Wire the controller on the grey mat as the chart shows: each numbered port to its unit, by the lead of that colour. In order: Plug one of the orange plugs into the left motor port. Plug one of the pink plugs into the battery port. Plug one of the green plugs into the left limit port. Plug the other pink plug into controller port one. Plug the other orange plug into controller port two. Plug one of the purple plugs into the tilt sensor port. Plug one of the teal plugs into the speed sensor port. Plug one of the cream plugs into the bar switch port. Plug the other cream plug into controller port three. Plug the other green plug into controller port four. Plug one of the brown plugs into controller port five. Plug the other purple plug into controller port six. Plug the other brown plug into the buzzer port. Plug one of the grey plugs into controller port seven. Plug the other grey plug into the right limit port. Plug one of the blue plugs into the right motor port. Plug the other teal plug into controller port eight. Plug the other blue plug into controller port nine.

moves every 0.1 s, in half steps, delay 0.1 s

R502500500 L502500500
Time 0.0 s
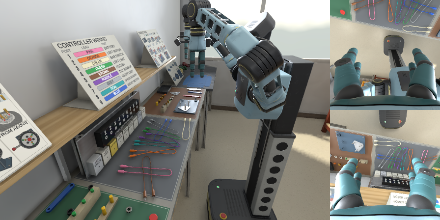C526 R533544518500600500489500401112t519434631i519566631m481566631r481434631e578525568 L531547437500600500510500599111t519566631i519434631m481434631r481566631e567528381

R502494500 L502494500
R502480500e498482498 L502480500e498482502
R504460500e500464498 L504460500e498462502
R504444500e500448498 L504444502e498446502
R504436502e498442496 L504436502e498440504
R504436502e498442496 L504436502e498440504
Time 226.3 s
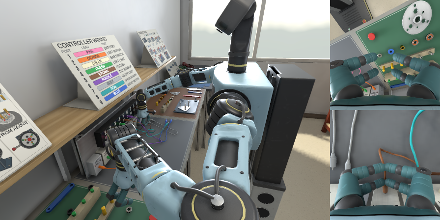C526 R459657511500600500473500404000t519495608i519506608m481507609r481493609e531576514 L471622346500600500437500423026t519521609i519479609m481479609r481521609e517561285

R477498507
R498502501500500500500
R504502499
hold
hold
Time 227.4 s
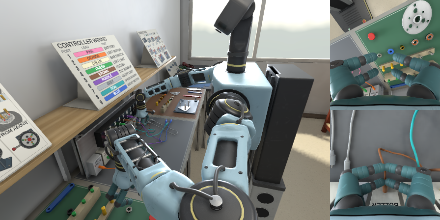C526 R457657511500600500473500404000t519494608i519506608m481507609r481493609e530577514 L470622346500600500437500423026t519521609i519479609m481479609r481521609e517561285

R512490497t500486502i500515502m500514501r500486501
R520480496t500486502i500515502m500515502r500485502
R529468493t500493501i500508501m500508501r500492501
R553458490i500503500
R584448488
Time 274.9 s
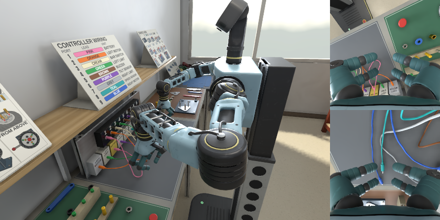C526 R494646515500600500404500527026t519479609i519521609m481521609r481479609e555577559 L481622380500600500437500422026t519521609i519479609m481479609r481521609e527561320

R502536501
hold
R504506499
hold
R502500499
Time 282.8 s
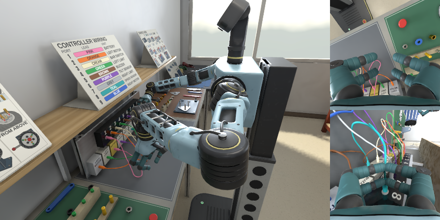C526 R457629508474542413488409460000t519495609i519506609m481507610r481493610e545588548 L481622380500600501437500422026t519521609i519479609m481479609r481521609e527561320

R477500509
R476498509
R500500500
hold
hold
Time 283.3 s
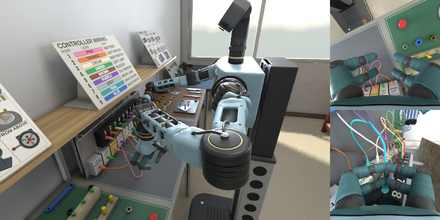C526 R456629509474542413488409460000t519495609i519506608m481507610r481493609e543588547 L482622380499600501437500422026t519521609i519479609m481479609r481521609e527561320

hold
hold
R498500501
R500500500t500508493i500488489m500486487r500513488
R502498501t500498497i500498495m500496494r500503494
R505498503t500489500i500510500m500509499r500491499
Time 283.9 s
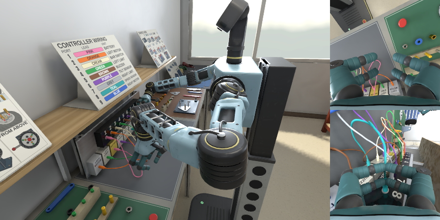C526 R456629509474542413488409460000t519495608i519506608m481507610r481493609e544588548 L481622380500600500437500422026t519521609i519479609m481479609r481521609e527561320

R510496506t500486501i500515501m500514500r500486500
R521492509t500485502i500516502m500515501r500485502
R537488512t500492501i500509501m500509501r500491501
R559486510t500497500i500503500m500503500r500497500
R585486499
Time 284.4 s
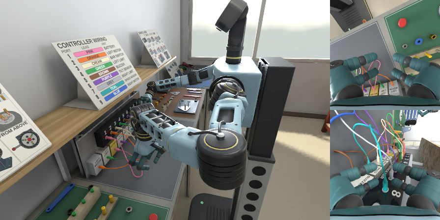C526 R459628510474542413488409459027t519478609i519522609m481521609r481479609e548588550 L480622380500600500437500422026t519521609i519479609m481479609r481521609e527561320

R608490486500500494500e601478554
R627490480502504485500
R630492488511516466500
R622496505527530440500
R605500524542544420500
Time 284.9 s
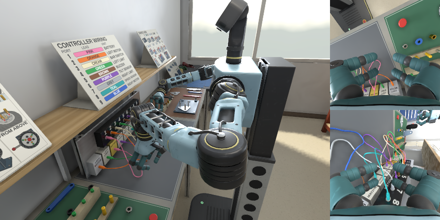C526 R481626508474548417476413457027t519478609i519522609m481521609r481479609e567583561 L481622380500600500437500422026t519521609i519479609m481479609r481521609e527561320

R585504544553558410500
R573510558562570412500
R563514567570580418500
R557522569575586429500
R550534567577588441500
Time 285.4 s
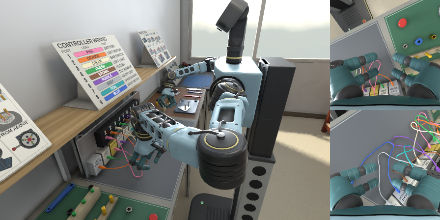C526 R498629518485587452418463457027t519478609i519521609m481521609r481479609e578570566 L481622380500600500437500422026t519521609i519479609m481479609r481521609e527561320

R539552557572582454500
R530572546562568468500
R519588532545548481500
R511600518526528490500
R507594509
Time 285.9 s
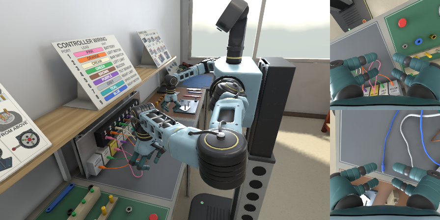C526 R505642529499600496400499495027t519478609i519521609m481521609r481479609e573571565 L480622380500600500437500422026t519521609i519479609m481479609r481521609e527561320

R503576503
R502550499
R502528499
R502512499
Re496494501
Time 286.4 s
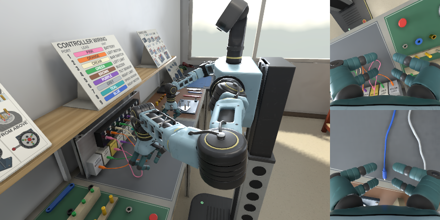C526 R505654529500600499400500498027t519478609i519521609m481521609r481479609e570577564 L481622380500600500437500422026t519521609i519479609m481479609r481521609e527561320

hold
hold
hold
hold
R502512501502500499500t500505500i500495500m500495500r500505500
R504528501504500501500
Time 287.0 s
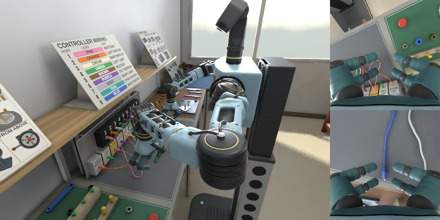C526 R505655530500600499400500498027t519478609i519521609m481521609r481479609e570576564 L481622380500600500437500422026t519521609i519479609m481479609r481521609e527561320

R504546501508498500500t500501500i500499500m500499500r500501500
R504556501509498502500t500503499i500496498m500495498r500504498
R504554501509498502500t500501500i500499500m500499500r500501500
R504544501t500503499i500496498m500496498r500504498
R504528501504500501500t500504498i500494497m500494497r500506497
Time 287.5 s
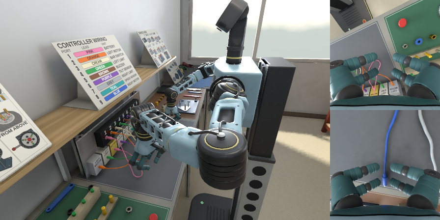C526 R505663530500600504400500497017t519484609i519517608m481516608r481484608e568579562 L481622380500600500437500422026t519521609i519479609m481479609r481521609e527561320

Rt500500501i500500501m500500501r500500501
Rt500499501r500498502
hold
Rm500502501
hold
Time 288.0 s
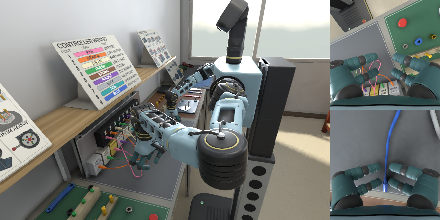C526 R506666530500600506400500497015t519484609i519516609m481516609r481484609e567581562 L481622380500600500437500422026t519521609i519479609m481479609r481521609e527561320

Rt500505500i500495500m500495500r500505500
hold
Rt500505500i500495500m500495500r500505500
Rt500505500i500495500m500495500r500505500
Rt500505500i500495500m500495500r500505500
Rt500505500i500495500m500495500r500505500
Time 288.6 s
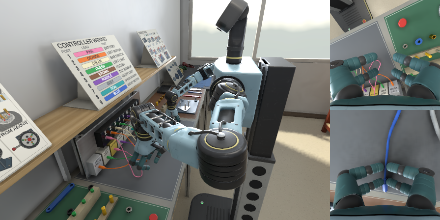C526 R506666530500600506400500497002t519491609i519510609m481510609r481490609e567581562 L481622380500600500437500422026t519521609i519479609m481479609r481521609e527561320

Rt500505500i500495500m500501500r500499500
Rt500505500i500495500m500501499r500499499
Rt500505499i500494499
Rt500505499
Rt500503498i500495498
Rt500506495i500492493m500493496r500507496
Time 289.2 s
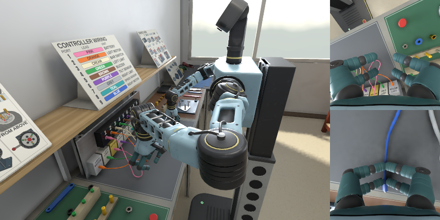C526 R506666530500600506400500497000t519495611i519507611m481509609r481490609e567581562 L481622380500600500437500422026t519521609i519479609m481479609r481521609e527561320

Rt500509491i500486488m500488491r500512491
Rt500512489i500483484m500486488r500514488
hold
Ri500483484m500486488r500514488
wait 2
Rt500510491i500485486m500488490r500512490
Rt500501495i500494492m500495495r500505495
Rt500492498i500505498m500505500r500495500
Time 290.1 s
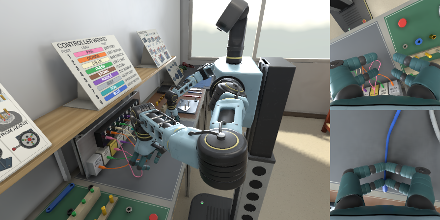C526 R506666530500600506400500497000t519496610i519507610m481508608r481492608e567581562 L481622380500600500437500422026t519521609i519479609m481479609r481521609e527561320

Rt500491499i500510499m500509501r500492501
Rt500490501i500511501m500510502r500490502
Ri500507501m500506502r500494502
hold
hold
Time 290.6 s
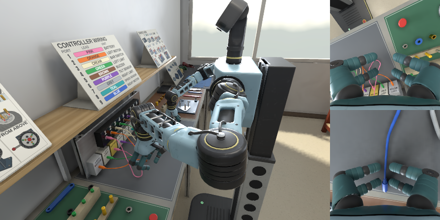C526 R506666530500600506400500497015t519484609i519516609m481516609r481484609e567581562 L481622380500600500437500422026t519521609i519479609m481479609r481521609e527561320

R501500498
hold
R501502498
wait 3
Rt500501500
hold
hold
Rt500505500i500495500m500494499r500505499
R501500498
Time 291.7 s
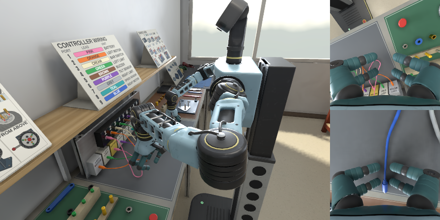C526 R506667530500600505400500497015t519485609i519516609m481516610r481483609e567581562 L481622380500600500437500422026t519521609i519479609m481479609r481521609e527561320

Rt500505501r500505500
Rt500505500i500495500m500495500r500505500
Rt500505500i500495500m500495500r500505500
Rt500505500r500505500
Ri500495500m500501500r500500501
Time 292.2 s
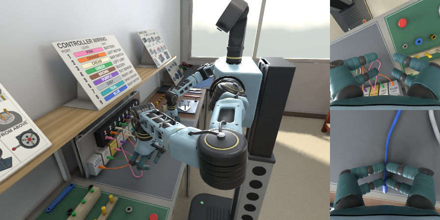C526 R506667530500600506400500497000t519493609i519509609m481509609r481491609e567581561 L481622380500600500437500422026t519521609i519479609m481479609r481521609e527561320

Rt500505500i500495500m500501500r500499500
Rt500505500
Rt500505499i500494499
Rt500503498i500496497m500497498r500504498
Rt500507494i500489492m500490494r500510493
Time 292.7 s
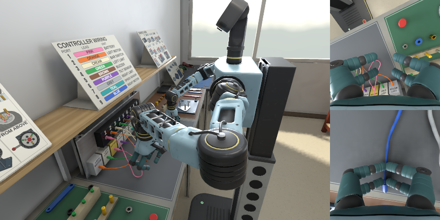C526 R506666529499600505400500497000t519495611i519508611m481509609r481490609e567581562 L481622380500600500437500422026t519521609i519479609m481479609r481521609e527561320

Rt500510490i500484486m500485488r500515488
Rt500509491i500486488m500489491r500512491
Ri500485488m500488491
Rt500510491i500485487m500488490r500513490
Rm500487490
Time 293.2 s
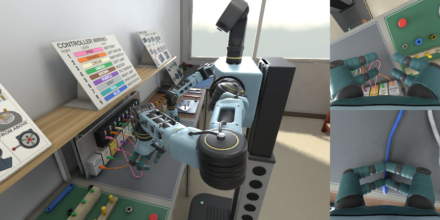C526 R505666529500600506400500497000t519496610i519507610m481507608r481493608e567581562 L481622380500600500437500422026t519521609i519479609m481479609r481521609e527561320

Ri500484486m500487489r500514489
Rr500514488
R502494501t500511490i500483485m500486488
R502484501498500499500
R502466501496500499500
R502448499492500500500t500508493i500487490m500490492r500511492
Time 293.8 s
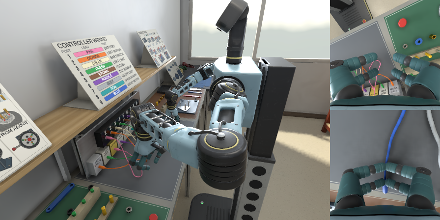C526 R506665530500600505400500497000t519496610i519507610m481507608r481493608e567581562 L480622380500600500437500422026t519521609i519479609m481479609r481521609e527561320

R502440499492500500500t500506496i500491494m500494496r500507496
R502444499492500500500t500506495i500490493m500493495r500507495
R502460499494500500500t500508494i500489491m500491493r500509493
Rt500509493i500487490m500490492r500510492
R500490500t500508494i500488491m500491493r500509493
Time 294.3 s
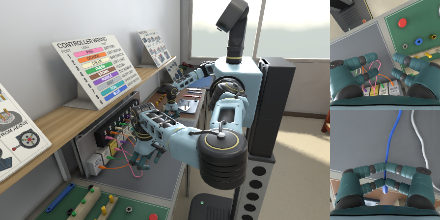C526 R506655529499600500400500497000t519496610i519507610m481507608r481493609e570577564 L481622380500600500437500422026t519521609i519479609m481479609r481521609e527561320

Rt500506495i500491493m500494495r500507495
hold
hold
R502484499
R502468499500498500500
R496448495494488502500
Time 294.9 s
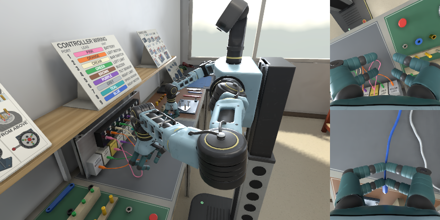C526 R505654529500600500400500497000t519496610i519507610m481507608r481493609e570576564 L481622380500600500437500422026t519521609i519479609m481479609r481521609e527561320

R491438490488474503500
R480436481472456512500i500490493m500493495
R471442473458440520500t500508494i500488491m500491493r500509493
R463450467446432530500t500509493i500487490m500490492r500510492
R459456464441428540500t500509492i500486488m500488491r500512490
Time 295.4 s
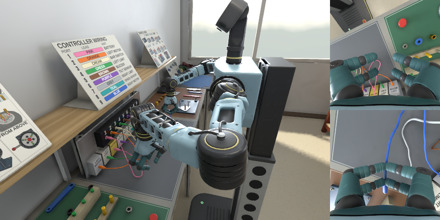C526 R503643526496599488403494478000t519496610i519507610m481507608r481493609e573573565 L481622380500600500437500422026t519521609i519479609m481479609r481521609e527561320

R457462465437430549500t500510491i500484486m500487489r500513488
R455466467437432557500t500511490i500483485m500486488r500514487
R452468470437436564500
R450470471439442569500e490528493
R445474474442448575500
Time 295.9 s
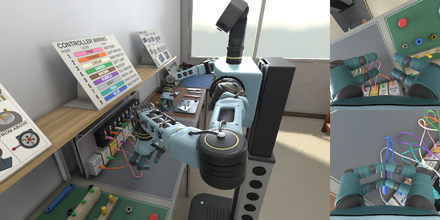C526 R494635518484581444432450447000t519496610i519507610m481506608r481493609e576573565 L481622380500600500437500422026t519521609i519479609m481479609r481521609e527561320

R438478478447456576500
R426484488457466566500
R415488495469476552500
R408492505483488534500
R406494514
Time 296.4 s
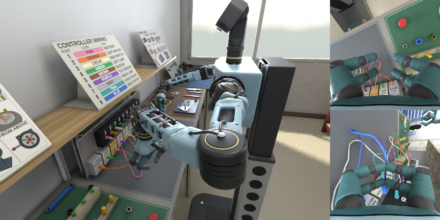C526 R480630514476547415480412457000t519496610i519507610m481506608r481493609e567583561 L481622380500600500437500422026t519521609i519479609m481479609r481521609e527561320

R419498517
R438498516
R465498508
R485498504
R496500501t500510491i500485487m500488489r500513488
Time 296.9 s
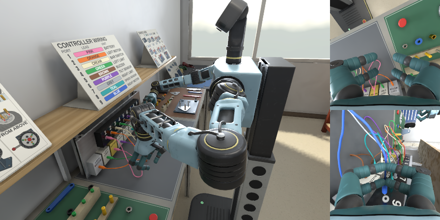C526 R465629517474541413488409460000t519496610i519507610m481506608r481493609e553588554 L480622380500600500437500422026t519521609i519479609m481479609r481521609e527561320

Rt500507494i500489492m500492494r500509493
Rt500506496i500491494m500494496r500507495
hold
Rt500506495i500491493m500494495
hold
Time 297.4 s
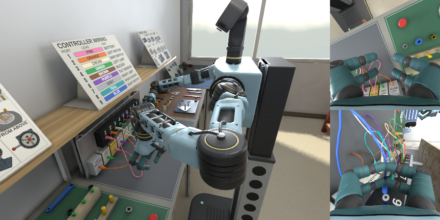C526 R464630517474542413488409460000t519496610i519507610m481507609r481493609e552588553 L481622380500600500437500422026t519521609i519479609m481479609r481521609e527561320

hold
hold
hold
R499496502
R495492505
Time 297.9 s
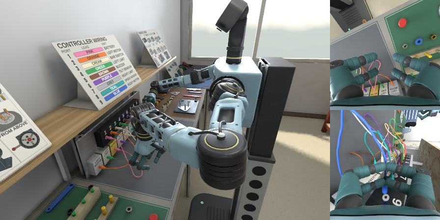C526 R464629517474542413488409460000t519496610i519507610m481507609r481493609e552588553 L481622380500600500437500422026t519521609i519479609m481479609r481521609e527561320

R493492504e484492496
R490494503
R489498499
R489502497
R490500501
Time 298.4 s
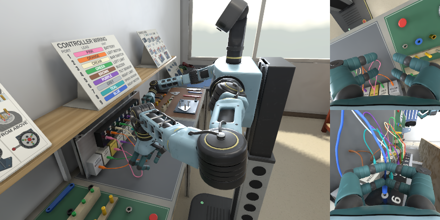C526 R462629518474542413488409460000t519496610i519507610m481507609r481493609e550587552 L481622380500600500437500422026t519521609i519479609m481479609r481521609e527561320

R491498507
R491498511t500507494i500489492m500492494r500508493
R489498513t500509493i500487490m500490492r500510491
R487498512t500510492i500486488m500489491r500512490
R485498513t500510491i500485486m500487489r500513488
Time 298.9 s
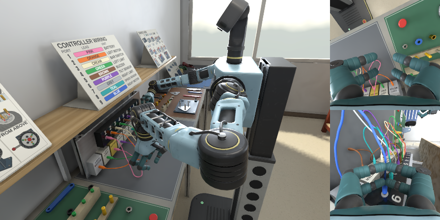C526 R461629518474542413488409460000t519496610i519507610m481507609r481493609e547587551 L481622380500600501437500422026t519521609i519479609m481479609r481521609e527561320

R482498511t500511490i500483485m500486487r500515487
R480498510
R478498510
R476498509
R498502501
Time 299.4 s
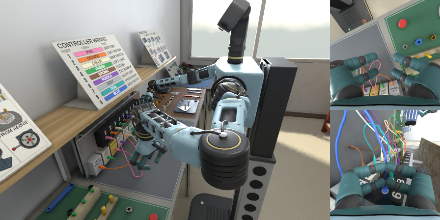C526 R460629520474542413488409460000t519496610i519507610m481507609r481493609e544587549 L481622380499600501437500422026t519521609i519479609m481479609r481521609e527561320

hold
Rr500515486
hold
hold
hold
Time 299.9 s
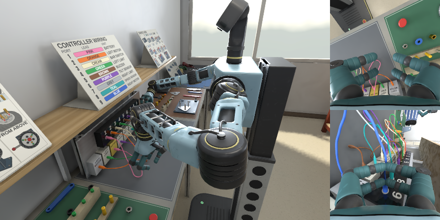C526 R460629520474542413488409460000t519496610i519507610m481507609r481493609e546587550 L481622380500600500437500422026t519521609i519479609m481479609r481521609e527561320

R501498502t500510491i500484486m500486488r500514487
R502498501t500502495i500493492m500494493r500506493
R507496504t500492498i500506497m500506498r500494498
R512494507t500484499i500514499m500514500r500486500
R524490512i500515501m500515501r500485501
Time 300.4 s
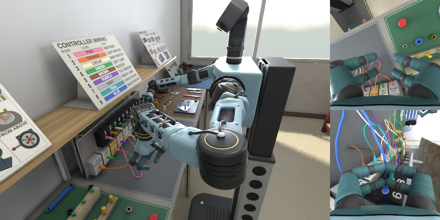C526 R460629520474542413488409460000t519494608i519507608m481508608r481492608e547587550 L480622380500600500438500422026t519521609i519479609m481479609r481521609e527561320

R541486513m500510502r500490502
R564486507t500496501i500505501
R586488496r500499500
R612490483501498502500e606480551
R631490477507496502500e623460552
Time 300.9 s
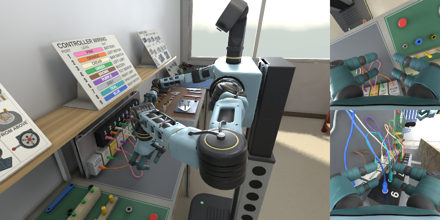C526 R468627521473542413488409459026t519479609i519521609m481521609r481479609e557586556 L481622380500600501437500422026t519521609i519479609m481479609r481521609e527561320

R642490489534490503500
R647490506566482500500
R644490530595474498500
R636488547610470494500
R628484561614466490500
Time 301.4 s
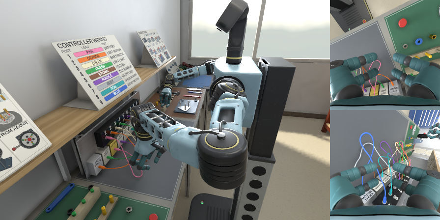C526 R495626521479565427492425435026t519479609i519521609m481521609r481479609e581572566 L481622380500600500437500422026t519521609i519479609m481479609r481521609e527561320

R619482568612466485500
R608480565597470483500
R593480557579476484500
R573482544552484487500
R552488531533490491500
